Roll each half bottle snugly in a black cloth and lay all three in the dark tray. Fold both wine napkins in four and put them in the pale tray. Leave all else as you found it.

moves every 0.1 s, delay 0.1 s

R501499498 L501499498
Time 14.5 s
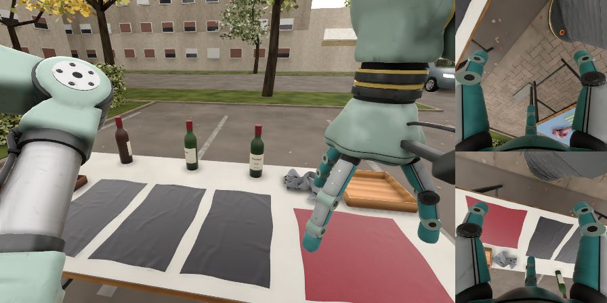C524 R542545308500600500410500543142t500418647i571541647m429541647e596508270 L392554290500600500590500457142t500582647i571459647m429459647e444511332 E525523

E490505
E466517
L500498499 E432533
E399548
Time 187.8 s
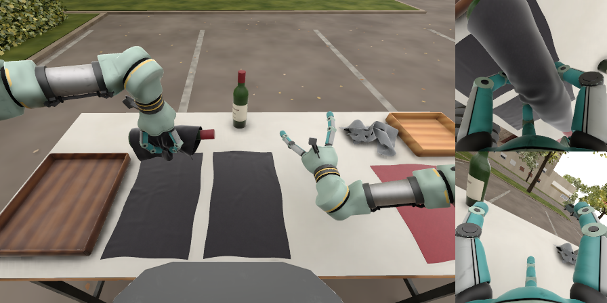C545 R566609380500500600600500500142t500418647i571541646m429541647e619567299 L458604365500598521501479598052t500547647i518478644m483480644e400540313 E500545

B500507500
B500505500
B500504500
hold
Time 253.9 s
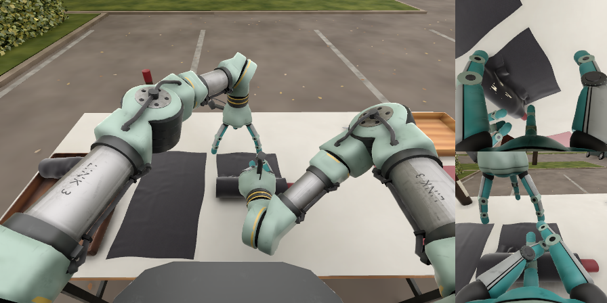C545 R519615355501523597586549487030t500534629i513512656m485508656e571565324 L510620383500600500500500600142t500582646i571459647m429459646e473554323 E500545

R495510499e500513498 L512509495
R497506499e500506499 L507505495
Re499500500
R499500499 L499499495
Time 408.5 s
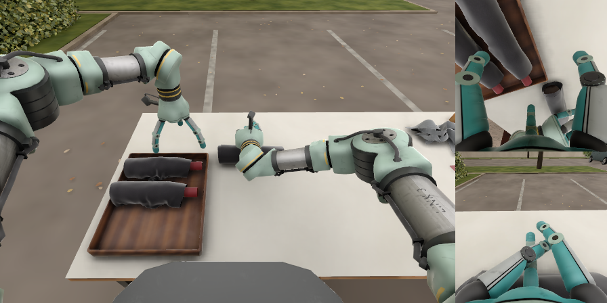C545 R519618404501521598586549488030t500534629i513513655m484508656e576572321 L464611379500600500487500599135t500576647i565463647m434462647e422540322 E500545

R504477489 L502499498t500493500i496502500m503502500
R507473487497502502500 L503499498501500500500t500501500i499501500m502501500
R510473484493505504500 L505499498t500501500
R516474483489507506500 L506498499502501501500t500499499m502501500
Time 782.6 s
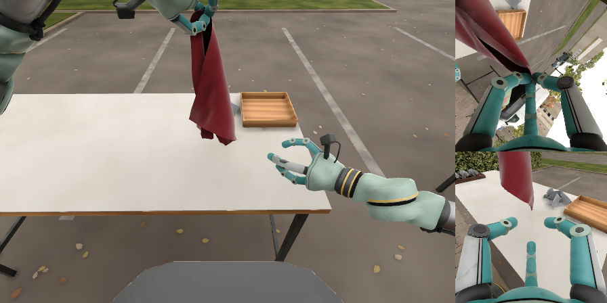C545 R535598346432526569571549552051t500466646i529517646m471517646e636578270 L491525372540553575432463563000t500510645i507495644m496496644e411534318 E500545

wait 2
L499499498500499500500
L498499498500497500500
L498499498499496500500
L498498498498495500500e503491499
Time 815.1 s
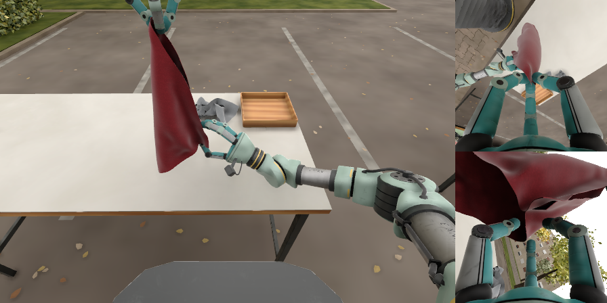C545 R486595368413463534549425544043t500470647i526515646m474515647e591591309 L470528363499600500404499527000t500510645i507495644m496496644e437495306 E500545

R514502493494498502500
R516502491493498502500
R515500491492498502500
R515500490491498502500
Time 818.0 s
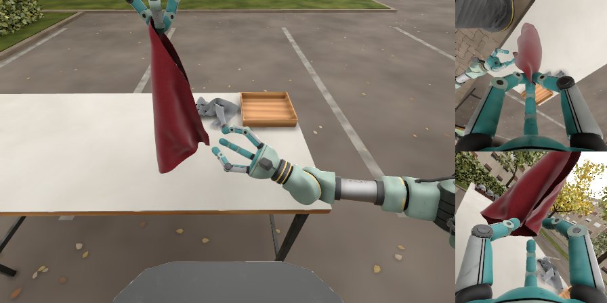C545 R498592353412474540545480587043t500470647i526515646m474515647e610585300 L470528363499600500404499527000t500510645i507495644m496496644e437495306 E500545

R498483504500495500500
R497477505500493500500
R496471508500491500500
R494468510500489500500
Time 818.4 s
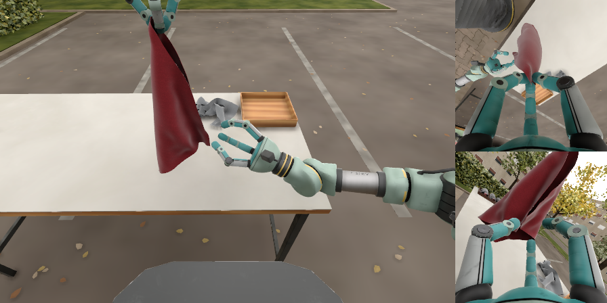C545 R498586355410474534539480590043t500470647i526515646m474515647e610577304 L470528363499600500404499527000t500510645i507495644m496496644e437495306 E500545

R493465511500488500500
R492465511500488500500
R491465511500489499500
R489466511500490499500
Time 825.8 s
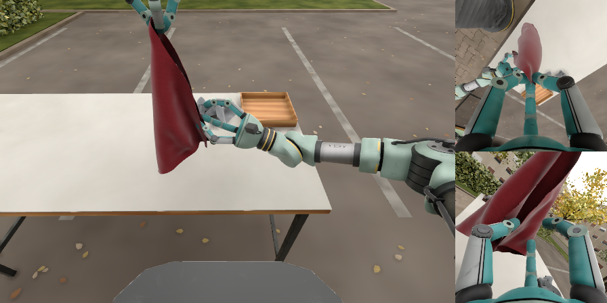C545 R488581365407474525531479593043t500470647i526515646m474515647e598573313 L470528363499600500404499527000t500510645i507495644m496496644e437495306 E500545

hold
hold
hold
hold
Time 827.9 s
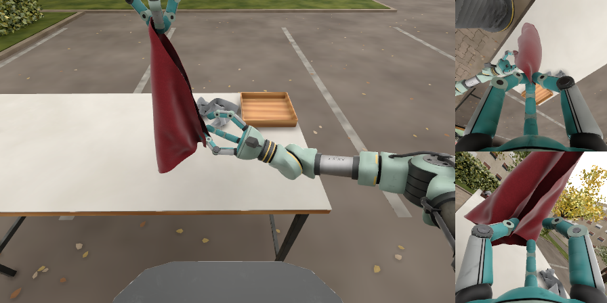C545 R489589364408474530535480591043t500470647i526515646m474515647e599579310 L470528363499600500404499527000t500510645i507495644m496496644e437495306 E500545

hold
hold
hold
R500499497500501500500t500502500i498499500m501499500
Rt500504499i496498499m504497499
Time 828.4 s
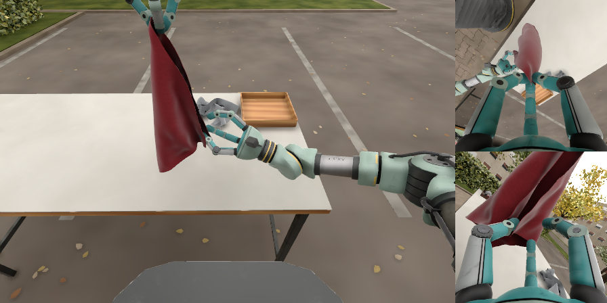C545 R489589364408474530535480591043t500470647i526515646m474515647e599579310 L470528363499600500404499527000t500510645i507495644m496496644e437495306 E500545

R500499496t500503500i498499500m503498500
R499499496t500502499i497499499m503498499
R499500495t500505499i493496498m507497498
R499500495t500504500i497498500m504498500
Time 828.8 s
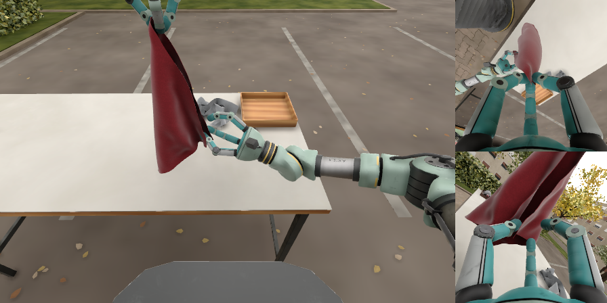C545 R489589363408474530536480591034t500474646i522513645m479512646e600580310 L470528363499600500404499527000t500510645i507495644m496496644e437495306 E500545

R499499495t500503501
R499499496t500503501i499499502m502499502
R499499496t500504501i498499501m502499501
R499499496t500505500i497498500m504498500
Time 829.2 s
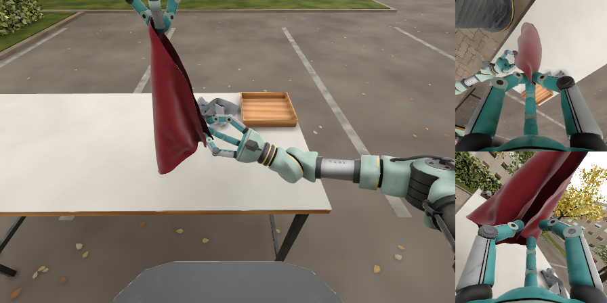C545 R489589362408474530536480591026t500479647i519511647m482510647e600581309 L470528363499600500404499527000t500510645i507495644m496496644e437495306 E500545

R499499495t500504500i495497500
R498499496t500504498i495497498m505497498
R498499496t500503500i498499500m503498500
R498499496t500502499i498499499m502499499
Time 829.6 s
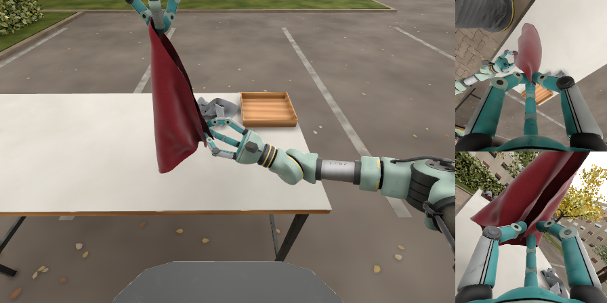C545 R489590361408474530536480591016t500484646i514508646m487508646e600581309 L470528363499600500404499527000t500510645i507495644m496496644e437495306 E500545

R498499496t500504499i495497498m505497498
R499499496t500504501i497498501m503498501
R499499496t500503501m502499501
R499499495t500503501i498499502m502499502
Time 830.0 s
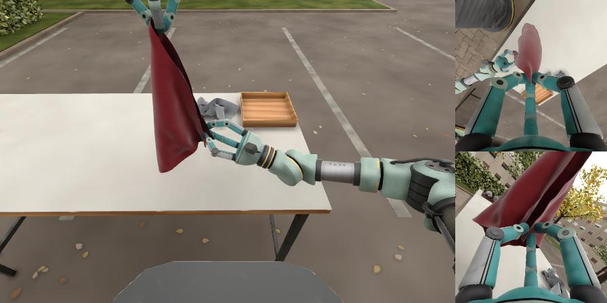C545 R489590360408474530536480591009t500488647i512507646m490506646e600582309 L470528363499600500404499527000t500510645i507495644m496496644e437495306 E500545

R498499495t500505500i496498500m504498500e498499502
R498500496t500505500i495497500m504497500e497499502
Rt500505500i495497500m505497500e497499502
R499498498t500506500i495497500m505497500
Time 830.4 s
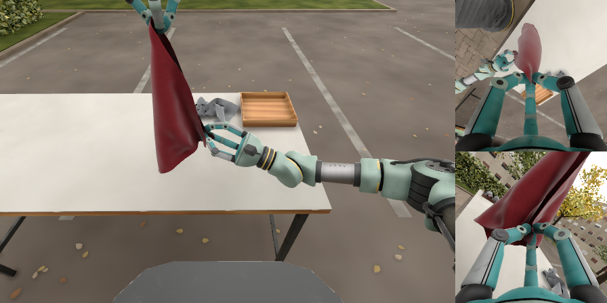C545 R488590359408474530536480591003t500491648i509505648m492505648e600582309 L470528363499600500404499527000t500510645i507495644m496496644e437495306 E500545

Rt500507499i494496499m506496499
Rt500503498i493496498
Rt500507496i493496496m507495496
Rt500512495i488493493m513492493
Rt500516492i484490489m517490489
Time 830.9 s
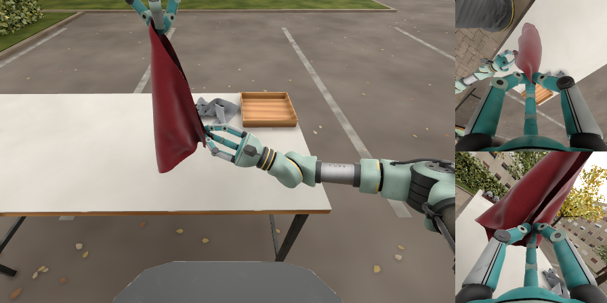C545 R488590359408474530536480591001t500491648i507505649m493505649e600582308 L470528363499600500404499527000t500510645i507495644m496496644e437495306 E500545

Rt500517491i482489488m519488487
hold
hold
hold
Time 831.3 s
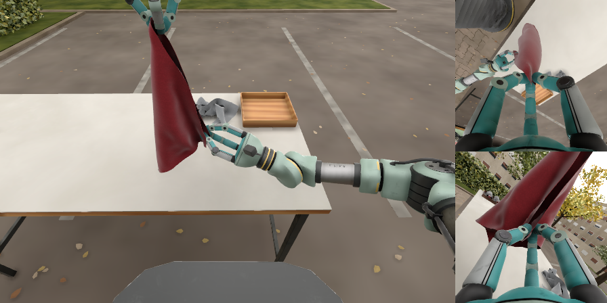C545 R488590359408474530536480591000t500493648i506505648m495506648e600582308 L470528363499600500404499527000t500510645i507495644m496496644e437495306 E500545

hold
hold
hold
hold
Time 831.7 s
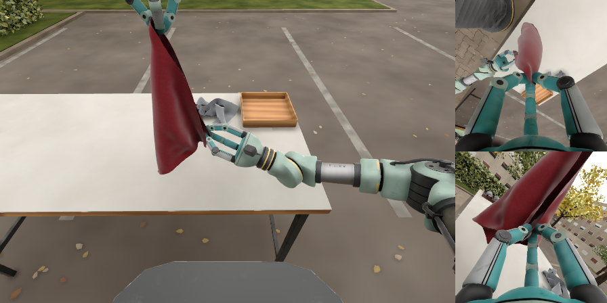C545 R488590359408474530536480591000t500493648i506505648m495506648e600582308 L470528363499600500404499527000t500510645i507495644m496496644e437495306 E500545

hold
hold
hold
hold
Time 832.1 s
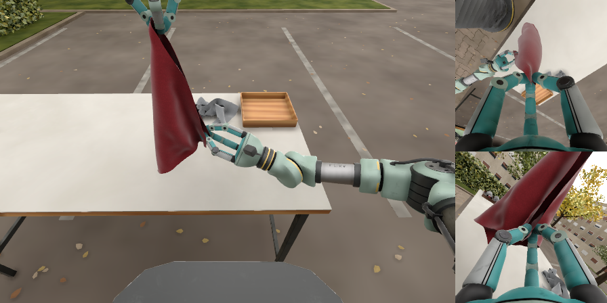C545 R488590359408474530536480591000t500493648i506505648m495506648e600582308 L470528363499600500404499527000t500510645i507495644m496496644e437495306 E500545

hold
hold
hold
hold
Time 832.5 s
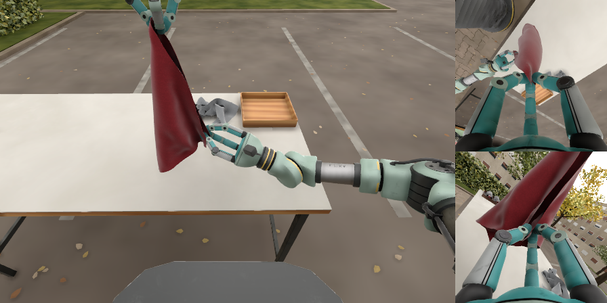C545 R488590359408474530536480591000t500493648i506505648m495506648e600582308 L470528363499600500404499527000t500510645i507495644m496496644e437495306 E500545

hold
hold
hold
hold
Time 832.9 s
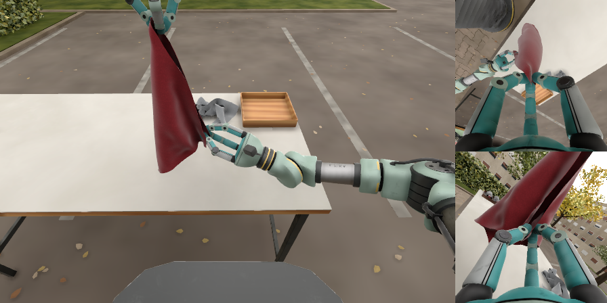C545 R488590359408474530536480591000t500493648i506505648m495506648e600582308 L470528363499600500404499527000t500510645i507495644m496496644e437495306 E500545

hold
hold
hold
hold
hold
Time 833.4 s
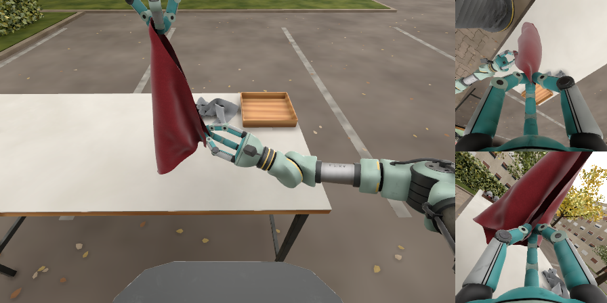C545 R488590359408474530536480591000t500493648i506505648m495506648e600582308 L470528363499600500404499527000t500510645i507495644m496496644e437495306 E500545

hold
hold
hold
hold
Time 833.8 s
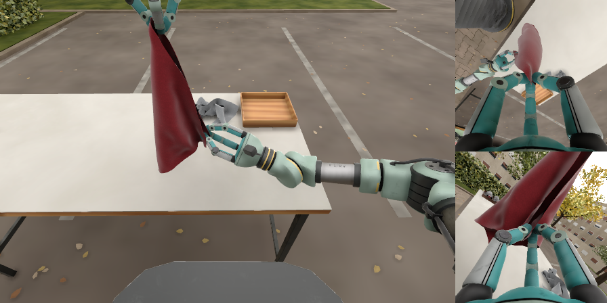C545 R488590359408474530536480591000t500493648i506505648m495506648e600582308 L470528363499600500404499527000t500510645i507495644m496496644e437495306 E500545

hold
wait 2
Re496494505
Re495488508
R499498500e496485508
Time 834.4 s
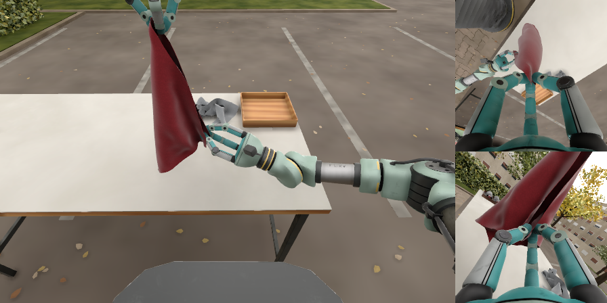C545 R488590359408474530536480591000t500493648i506505648m495506648e600580309 L470528363499600500404499527000t500510645i507495644m496496644e437495306 E500545

R500498502500501498500e497488506 L499499498500502499500
R501496506500502496500 L499499498500503499500
R502495510499503494500 L499499498500504500500
R503493513499503492500 L499499498500506500500
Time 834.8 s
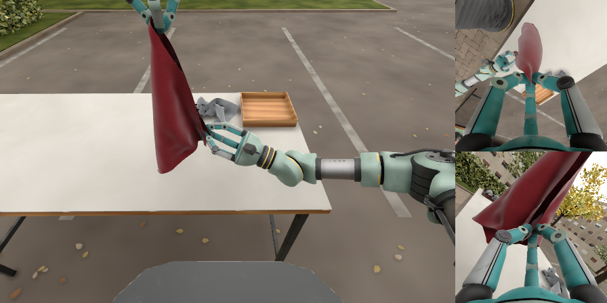C545 R488589360408477532537479591000t500493648i506505648m495506648e600575311 L470528363500600500405500530000t500510645i507495644m496496644e437495306 E500545

R505492516499504490500 L499498498500508500500
R507490517500504489500 L499498498500509500500
R507490517500505488500 L499498498500509500500
R508490515499505488500 L499499499500509499500
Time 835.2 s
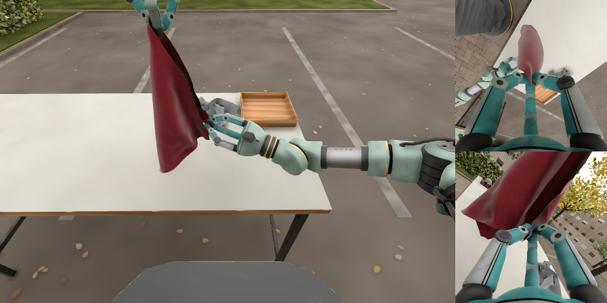C545 R490587367407488536538475589000t500493648i506505648m495506648e602568312 L470527364500600500408500539000t500510645i507495644m496496644e438494306 E500545

R508489513499505487500 L499499499500510499500
R509488511499504487500 L498500499500511500500
R510488510499504487500 L498499499501512500500
R511488509498504487500 L498499499501513500500
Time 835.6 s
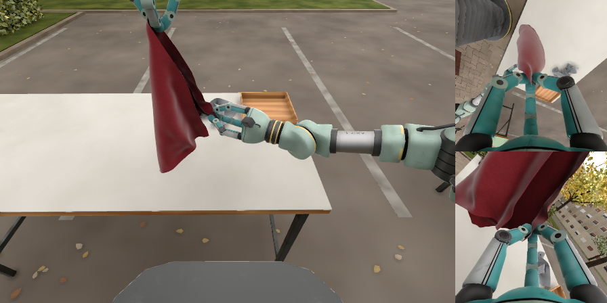C545 R494584372409504541539470587000t500493648i506505648m495506648e604560311 L470527364500600500414500551000t500510645i507495644m496496644e438494306 E500545

R512487508498503487500 L499499499500513500500
R512487506498503487500 L499500499500513500500
R512487503499503487500 L499499499500513500500
R512488501498503488500 L498500498501513499500
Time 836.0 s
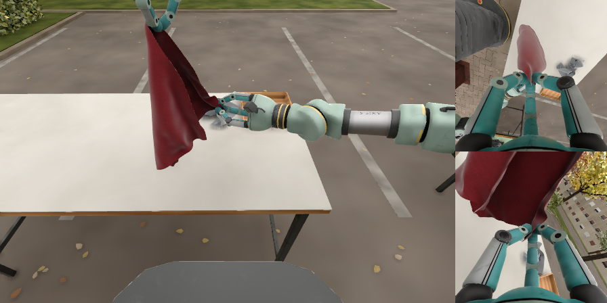C545 R499581376413519545537466587000t500493648i506505648m495506648e606550310 L469527364500600500423500564000t500510645i507495644m496496644e439494306 E500545

R512487499498502488500e503481495 L498499497502513498500
R512488496498501489500m516487488e504488496 L498500496503512497500
R511488493498500490500e506493495 L498500496503512496500
R511488492498500490500 L498502495502512496500
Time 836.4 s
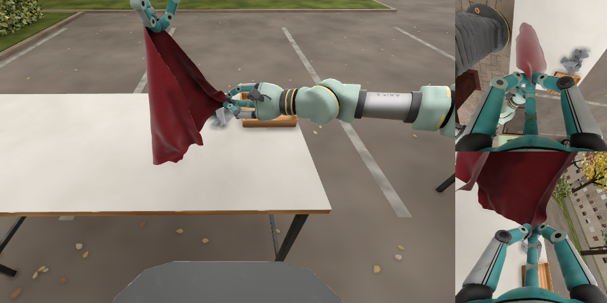C545 R504577377417532546534463586000t500493648i506505648m495506648e609544308 L469527364503600502435500576000t500510645i507495644m496496644e434495305 E500545

R511488492498500490500 L498501495503512496500
R512488492497500490500 L498501495503512496500
R512489492497500490500 L498501494503512496500
R512488492497500490500 L498502494503512496500
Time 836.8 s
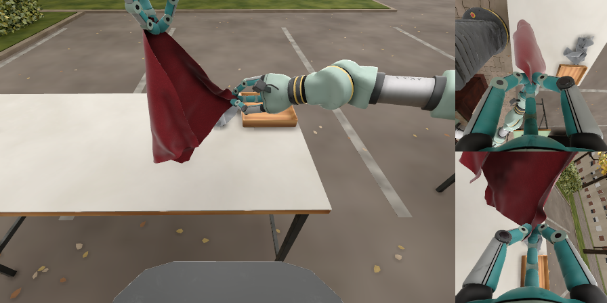C545 R509574375422544545529462588000t500493648i507505648m495506648e611537306 L469528363508600505447500585000t500510645i507495644m496496644e427496305 E500545

R512488492497499490500 L498503494504512494500
R512488491497499491500 L498504493504511493500
R512488489497499492500 L498505493505510492500
R511488487498499492500 L498506492505509493500
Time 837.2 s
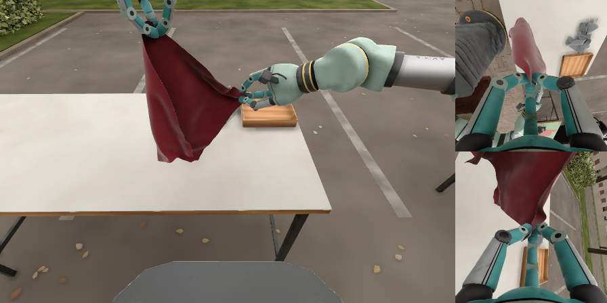C545 R514570372427554542524462589000t500493648i507505648m495506648e612531303 L469530362516598508460500592000t500510645i507495644m496496644e419499304 E500545

R511488486497499492500 L498507491505509493500
R512488485497498492500 L498508490505510493500
R512489485497498492500 L498508490505510492500
R512489484497498492500 L498509490505510492500
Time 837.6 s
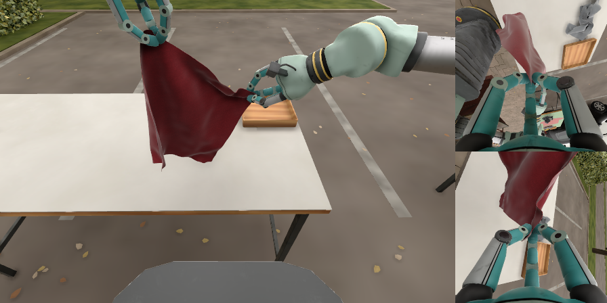C545 R519567367432563539519463591000t500493648i507505648m495506648e614526300 L468532359526596512471496596000t500510645i507495644m496496644e409504304 E500545

R511489484497499493500 L498510490505509492500e476524501
R512488484497498493500 L498511490506509492500
R512489484497498493500 L498512489506508492500
R511489484496498493500 L498513489506508491500
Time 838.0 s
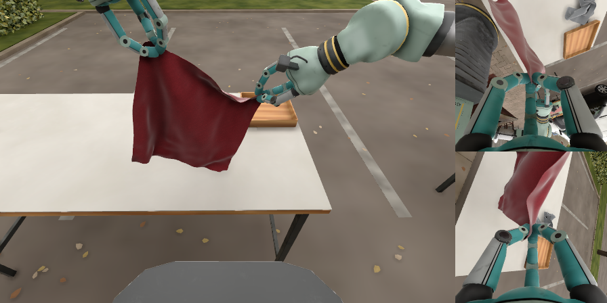C545 R523563362438570535513465593000t500493648i507505649m495506648e615521296 L468536356537592514482492598000t500510645i507495644m496496644e399513303 E500545

R511489483496498494500 L499515488506507491500
R511489482496497494500 L499517488506507491500
R511488482497497494500 L498518487507507491500
R511488481497497494500 L498519487507508491500
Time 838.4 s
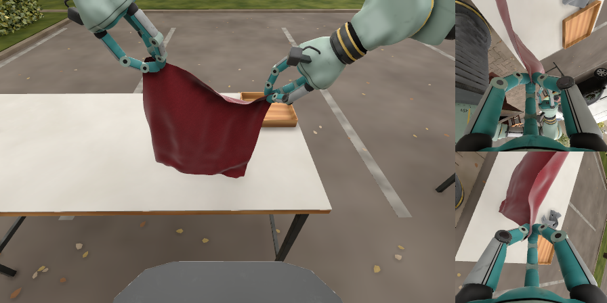C545 R528560356442576530508469595000t500493648i507505649m495506648e617517293 L468542353548586518490486598000t500510645i507495644m496496644e390523301 E500545

R511489481497498494500 L498520486507508491500
R511490481497498494500e501488491 L499521486506507491500
R509491483497498495500 L499519487505506492500
R507492485497498496500 L499516489504505493500
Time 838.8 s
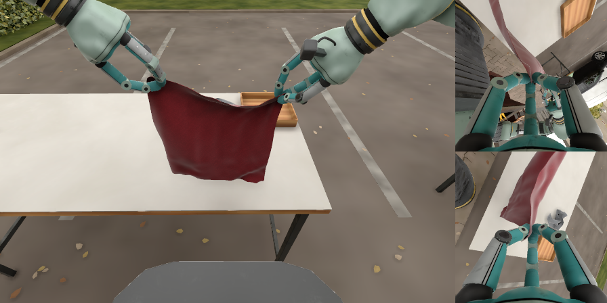C545 R532556349447581526503472596000t500493648i507506649m495506648e618513289 L468550348559578520497478597000t500510645i507495644m496496644e381534297 E500545

R506494488 L499512492503504495500
R505496492498499498500 L500508494502503497500
hold
R501498498
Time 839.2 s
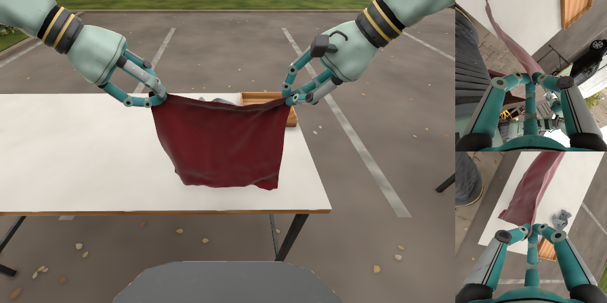C545 R534555346449583523501474597000t500493648i507506649m495506648e618512288 L468554346564574519500475597000t500510645i507495644m496496644e378538295 E500545

hold
L500499499
hold
hold
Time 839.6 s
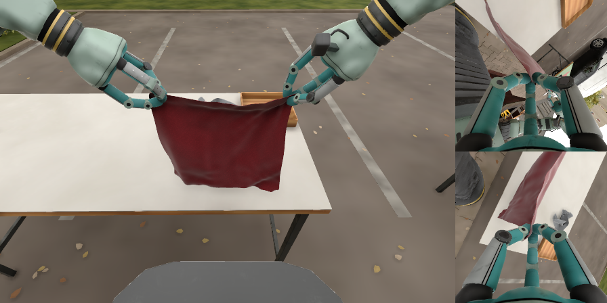C545 R534554346450584522500475597000t500493648i507506649m495506648e618512288 L468554346565574519500475597000t500510645i507495644m496496644e378538295 E500545

L500499498501500500500
hold
hold
hold
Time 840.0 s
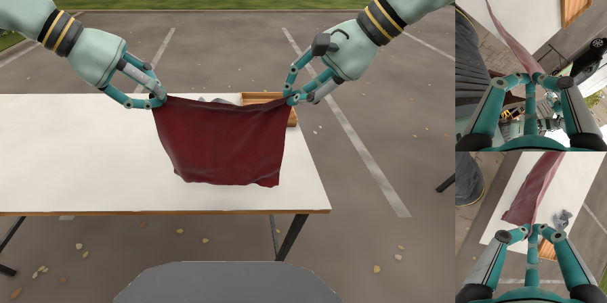C545 R534554346450584522500475597000t500493648i507506649m495506648e618512288 L468555345565574520500474597000t500510645i507495644m496496644e378538294 E500545

hold
hold
L501499500
hold
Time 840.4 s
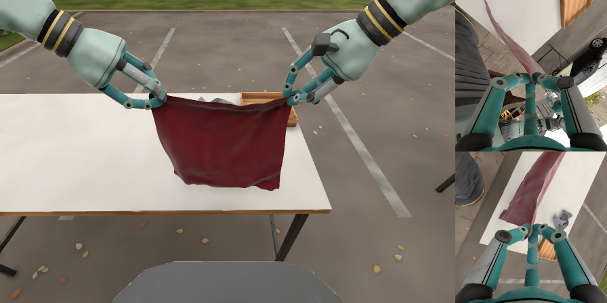C545 R534554346450584522500475597000t500493648i507506649m495506648e618512288 L468555346565574520500474596000t500510645i507495644m496496644e378538295 E500545

hold
L501498499
hold
hold
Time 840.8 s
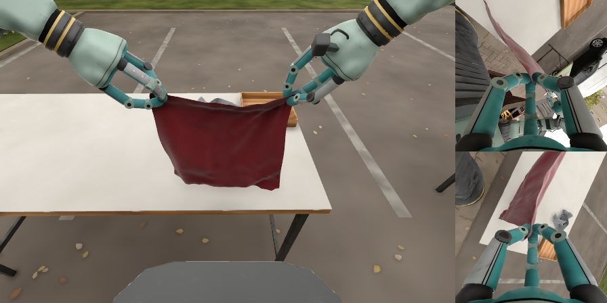C545 R534554346450584522500475597000t500493648i507506649m495506648e618512288 L468555346565574520500474597000t500510645i507495644m496496644e378538295 E500545

hold
hold
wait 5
B502496500
B507486500
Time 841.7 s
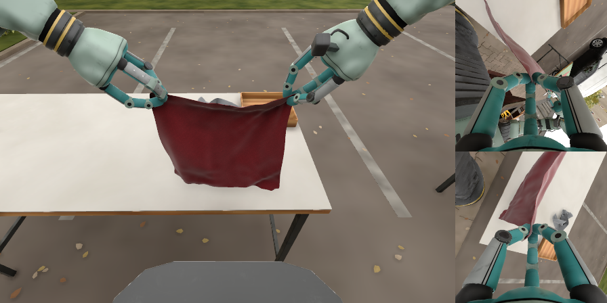C545 R534554346450584522500475597000t500493648i507506649m495506648e619512288 L468554346565574520500474596000t500510645i507495644m496496644e379538295 E500545

B513473501
B519462501
B524453500
B527447500
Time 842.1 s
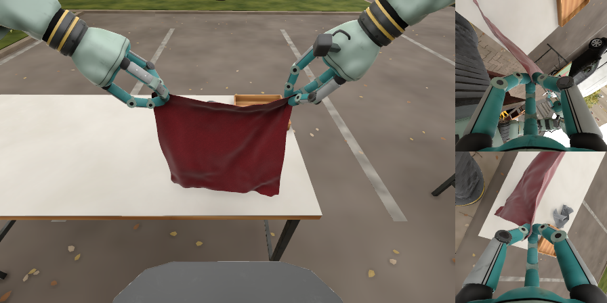C545 R535555346450584522501475597000t500493648i507506649m495506648e620512288 L469554347565574520500474596000t500510645i507495644m496496644e381538297 E500545

B527445501
B527446501
B525451501
B521458500
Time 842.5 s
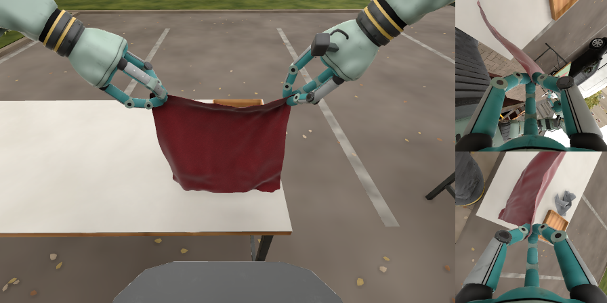C545 R534555345449583522500475597000t500493648i507506649m495506648e617512287 L468554346564574520501474597000t500510645i507495644m496496644e377538294 E500545

B516468500
B510480500
B504492500
hold
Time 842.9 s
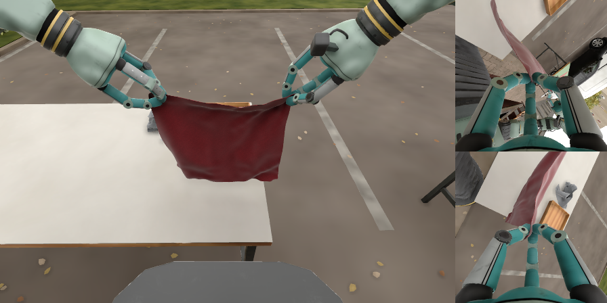C545 R533555345449583522501475597000t500493648i507506649m495506648e616511287 L467554345564574520501474597000t500510645i507495644m496496644e376538293 E500545

hold
hold
hold
hold
